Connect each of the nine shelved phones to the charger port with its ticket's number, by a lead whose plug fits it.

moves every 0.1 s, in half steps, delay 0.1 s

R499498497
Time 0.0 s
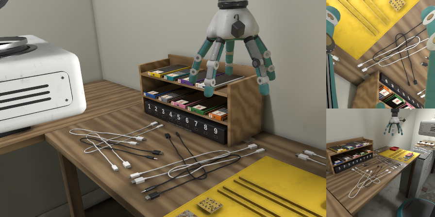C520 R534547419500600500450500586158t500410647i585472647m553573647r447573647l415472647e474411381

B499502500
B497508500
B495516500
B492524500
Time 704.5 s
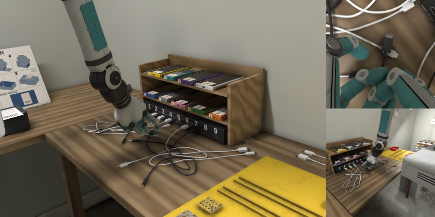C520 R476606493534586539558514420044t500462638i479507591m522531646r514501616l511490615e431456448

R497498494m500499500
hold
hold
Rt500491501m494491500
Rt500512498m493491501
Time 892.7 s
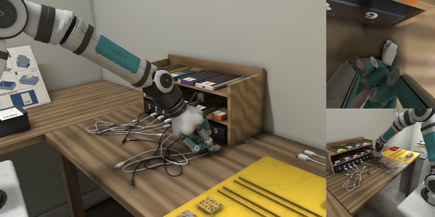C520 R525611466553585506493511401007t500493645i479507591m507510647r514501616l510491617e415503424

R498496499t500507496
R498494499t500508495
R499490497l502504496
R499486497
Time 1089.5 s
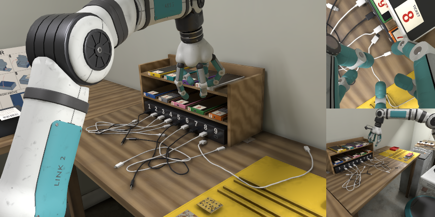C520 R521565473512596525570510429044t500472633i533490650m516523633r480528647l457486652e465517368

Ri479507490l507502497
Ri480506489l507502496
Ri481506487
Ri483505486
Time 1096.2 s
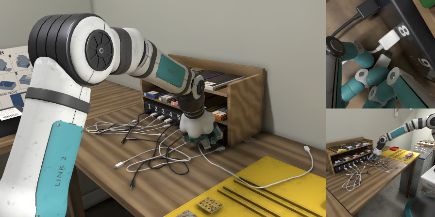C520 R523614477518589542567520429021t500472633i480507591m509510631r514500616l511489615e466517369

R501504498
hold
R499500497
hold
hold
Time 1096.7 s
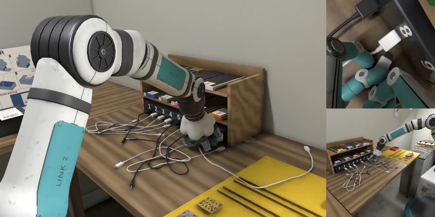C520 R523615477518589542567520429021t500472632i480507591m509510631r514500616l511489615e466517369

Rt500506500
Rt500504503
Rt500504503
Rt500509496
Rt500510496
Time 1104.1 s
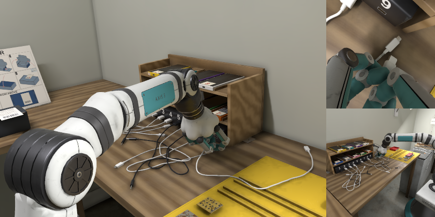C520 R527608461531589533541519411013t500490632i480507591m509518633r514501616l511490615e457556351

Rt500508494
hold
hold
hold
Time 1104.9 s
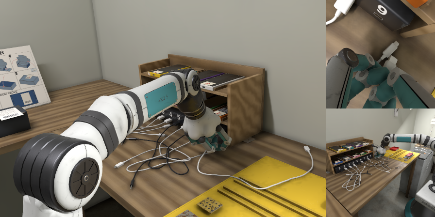C520 R529609463533589532539518410013t500491633i480507591m509518634r514501616l511490615e458558353

R521512521497504496500m499496498
R509510509
R502506501
R499506497
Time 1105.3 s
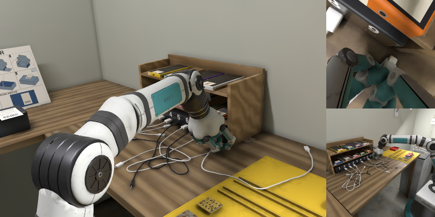C520 R533612467535589530537516409013t500491632i480507591m509519634r514501616l511490615e461561360

R499504497
hold
Rt500507494
Rt500508494
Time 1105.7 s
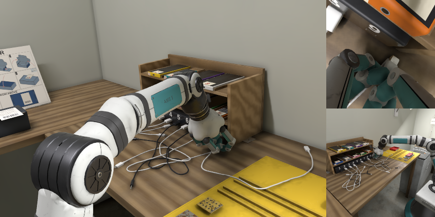C520 R533613467536589530538516409013t500492632i480507591m509519634r514501616l511490615e461561360

Rr500498498l501502499
Rm499497498
hold
Rr500498498
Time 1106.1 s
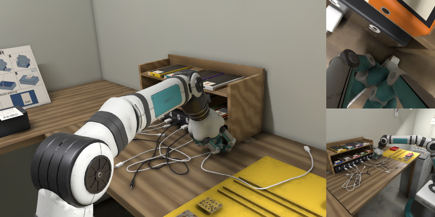C520 R533613467536589530538516409013t500492632i480507591m509520634r514502616l511490616e461561360

hold
hold
Rt500499501m500501500r500498499
Rm502500500
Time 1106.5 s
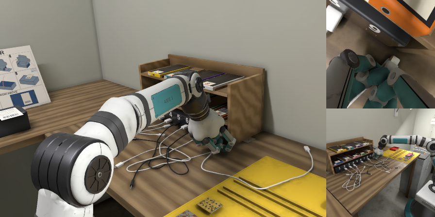C520 R533613467536589530538516409014t500492633i480507591m509520634r515502616l511491616e461561360

Rt500499500m502501501
Rt500499500m502501501
Rt500499500m502501501
Rt500499500m502501501
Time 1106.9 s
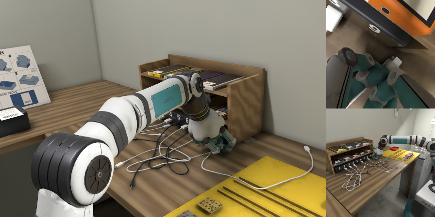C520 R533613467535589530538516409017t500490634i480507591m511521635r515502617l511490616e461561360

Rt500499500m502501501
Rt500499500m502501501
Rm502500501
Rt500499500
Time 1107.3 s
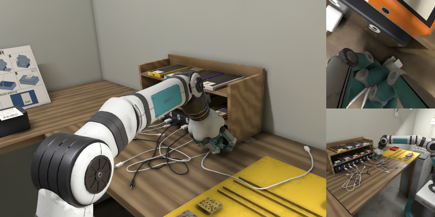C520 R533613467535589530538516409019t500489634i480507592m514522636r515502617l511490616e461561360

Rm501499500
Rt500499500m501499500
hold
Rt500499500
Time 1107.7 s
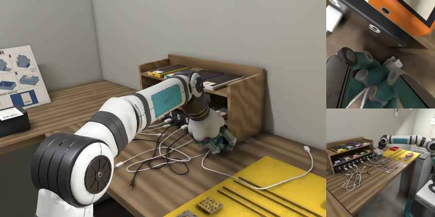C520 R533613467536589530538516409020t500488634i480507592m515521636r515502617l511490616e461561360

hold
R499496497t500490503m502503505r497488488l505511488
R499490497t500480505r497484484l506514484
R497484496t500480504m503504505r497485483l506514484
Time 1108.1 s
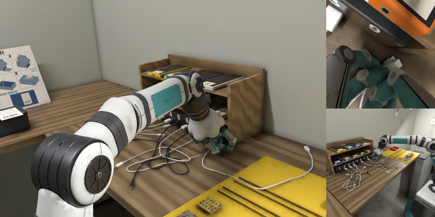C520 R533612467535589530538516409024t500482636i480507591m516523639r514501616l511490615e461561360

R495478493501500498500t500483503m503504505l506514484
R488474489500500496500t500491501m503505505
R481476480501498494500m503504504r497485483l506514484
R476484473501498489500
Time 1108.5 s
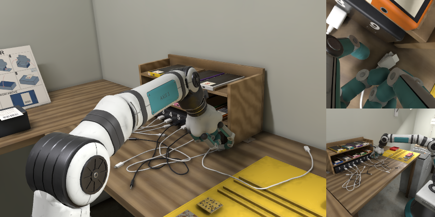C520 R530608465538587530539515409043t500462640i479507591m521529646r514501616l511490615e459559356

R478488474501498489500
R481492480502498492500
R490496490500500496500t500499500
hold
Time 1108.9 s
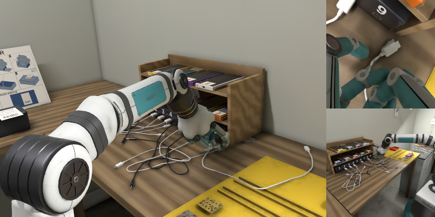C520 R527606461543585532540514410043t500461640i479507591m521530647r514501615l511490615e455557351

Rt500499501
hold
Rt500490502m495494500
Rt500513500m494491501
Rt500523500m494491501
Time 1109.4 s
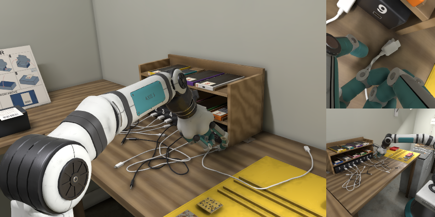C520 R527606461543585531540513409045t500458641i479507591m521529647r514501615l511490615e455557350

Rm494491500
Rt500512500
Rt500502502m497496499
hold
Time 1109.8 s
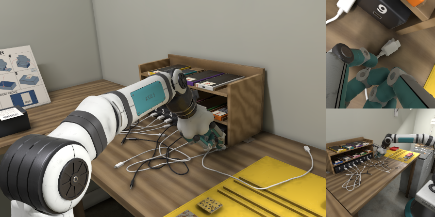C520 R527606461543585531540513409021t500481642i479507591m513518647r514501615l511490615e455557350

Rt500498503
Rt500498503
Rt500498502
Rt500498501
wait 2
R500498500500506500500t500501499r499495496l502504496
R501500503501514498500
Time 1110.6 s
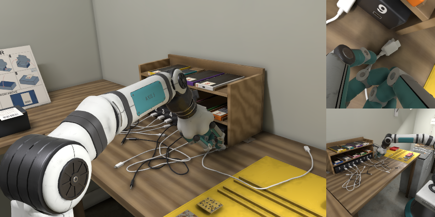C520 R527606461543585531540513409023t500477646i479507591m512517647r514501616l511490615e455557351

R502502508502522497500
R503502511502528497500t500502499r499496496l502504496
R503504511500532496500
R503506511500532496500t500501499
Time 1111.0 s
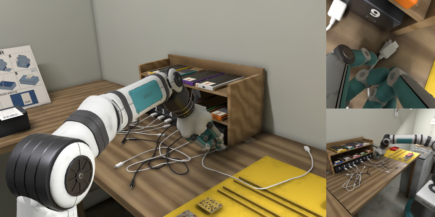C520 R528607463550584523523513404021t500479644i480507591m512517647r514502616l511490615e456559357

R505504512500528496500t500501499
R504504509500526496500t500501499
R504508505499518497500t500501499
R503512502501508498500
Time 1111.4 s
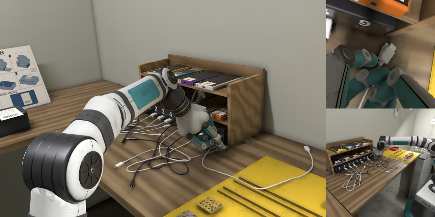C520 R529609466556582512503512401020t500480643i480507591m512517647r514502616l511490615e457562364

R503510499
R503506499500500500500
R501502498
hold
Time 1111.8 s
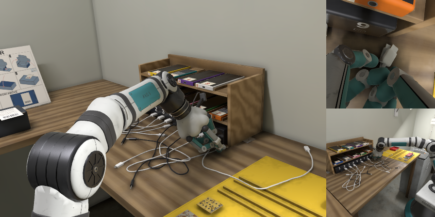C520 R530611466556582511501513401020t500481643i480507591m512517647r514502616l511490615e458562364

hold
hold
Rt500502502m498498500
hold
hold
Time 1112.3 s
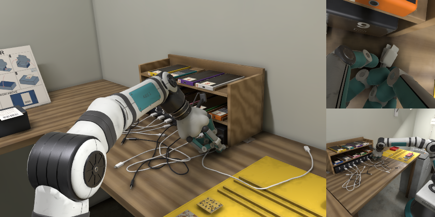C520 R529611466556582511501513401019t500481644i480507591m512516647r514502616l511490615e457562364

Rt500502501m499498500
Rt500502501m499498500
Rt500502501m499498500
Rt500502501m499498500
Rt500502501m498498500
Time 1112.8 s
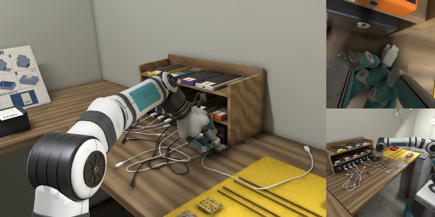C520 R529611466556582511501513401015t500484646i480507591m510513647r514502616l511490615e457562364

Rt500503501
Rt500504500m498498500
Rt500506498m499498500
Rt500507497m499498500
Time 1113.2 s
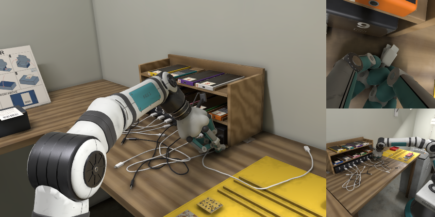C520 R529611466556582511501513401012t500487647i480507591m508512647r514502616l511490615e457562364

Rt500507496m499498499
Rt500506497m498497499
hold
Rt500506497
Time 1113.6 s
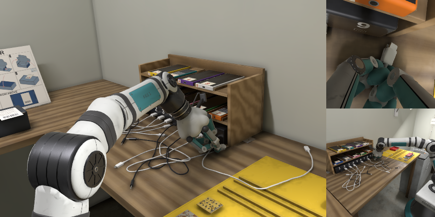C520 R529611466556582511501513401006t500493644i480507591m507510647r514502616l511491615e457562364

Rt500508495m498497499
R501496498l502504496
R501494498
R499490497t500508496
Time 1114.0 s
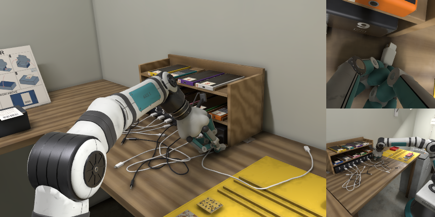C520 R530611466556582511501513401005t500494643i480507591m506510647r514502616l510491615e458562364

R499484497t500506497
R499486497t500503498l502504496
hold
hold
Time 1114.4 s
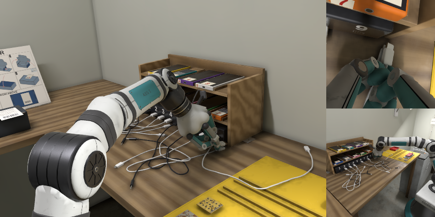C520 R530609466556582511501513401004t500496643i480507591m506510648r514503616l510491616e458562364

R485498515496490491500
R471496532492478482500
R466500536491474479500
R472502530493476480500
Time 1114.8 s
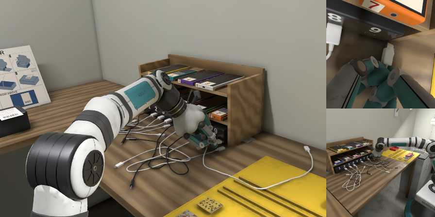C520 R527609470561578513509509401004t500495643i480507591m506510647r514502616l510491616e456562365

R484500516496486486500
hold
R501498498
hold
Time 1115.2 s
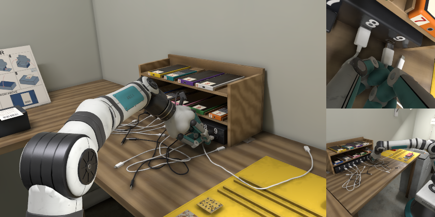C520 R523609474567573517521504402004t500495643i480507591m506510647r514503616l510491616e454562365

hold
hold
R501498498
R503498499
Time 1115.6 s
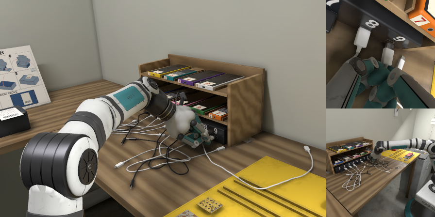C520 R523609475567573517521504402004t500495643i480507591m506510647r514503616l510491616e454562365

R502498501
R502498501
hold
R503498499
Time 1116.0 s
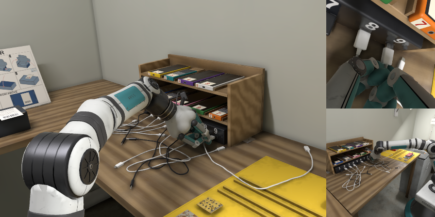C520 R524610475567573517521504402004t500495643i480507591m506510647r514503616l510491615e454562366

hold
R503498499t500506496r499495496
Rt500507496
R503498499t500508495
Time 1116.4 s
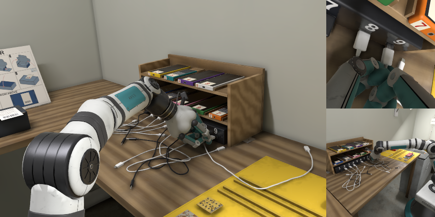C520 R524610475566573517521504402004t500496642i480507591m506510647r514503616l510491615e454563366

R503500499t500505497
R503500499t500502499l502504496
R504500500
R504500500
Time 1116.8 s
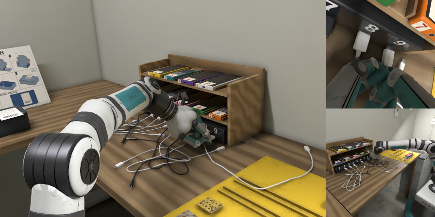C520 R524610476566573517521504402003t500497642i480507591m505510647r513503616l510492616e455563367

R504500500t500497501r499495496
Rt500496501
hold
hold
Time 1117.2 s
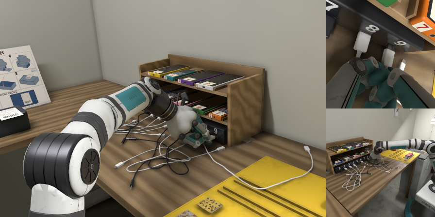C520 R524610476566573517521504402003t500496641i480507591m505509647r513503616l510491616e455563367

R503500499t500498500
R502498497t500499500
R498498495
R497498494t500506496
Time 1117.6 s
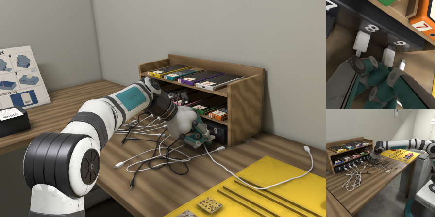C520 R524610475567573517521504402003t500495641i480507591m505508647r513503616l510491616e455563366

R497500496t500508495
R499500497
R501500498t500504497
Rt500502499
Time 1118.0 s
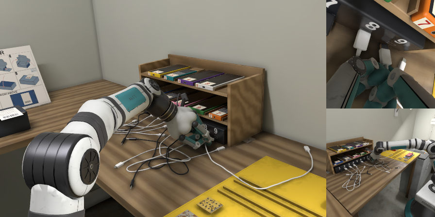C520 R524611475567573517521504402001t500498639i480507591m505508647r513503616l510492616e454562366

R503498499
Rt500502499
R502498501t500502499
R502496501t500502500
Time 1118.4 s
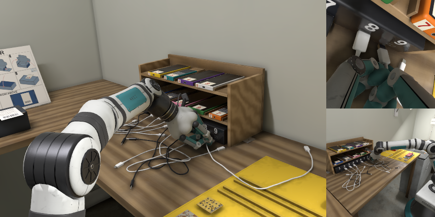C520 R525611475567573517521504402002t500496640i480507591m506508647r513503616l510492616e455563366

R503498499
R503498499t500503498
Rt500501499
hold
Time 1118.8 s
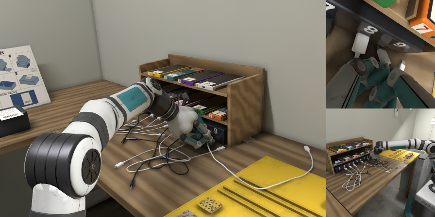C520 R525610476567573517521504402002t500497641i480507591m505509647r513503616l510492616e455563367

Rt500501499
hold
hold
Rt500502498
hold
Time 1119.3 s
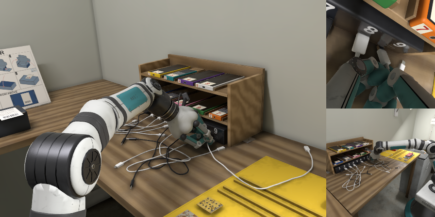C520 R525610476567573517521504402002t500497640i480507591m505508647r513503616l510492616e455563367

R499498497
R496498495500498500500t500503498
R493498492499496502500
R488498489500494504500
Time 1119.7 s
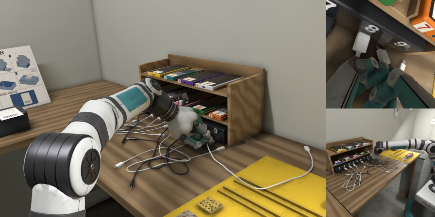C520 R524611475566573518522504403002t500497640i480507591m505508647r513503616l510492616e455563366

R484496487501492507500
R482498483499490511500
R482498483499488511500t500502499
R482498483499488511500
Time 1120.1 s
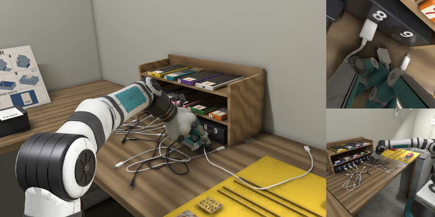C520 R521611473560577521528504404002t500497640i480507591m505508647r513503616l510492616e454561362

R481498485498488512500t500502499
R484500484498488512500t500502499
R487500486497490510500t500502500
R490496490499492506500t500502500
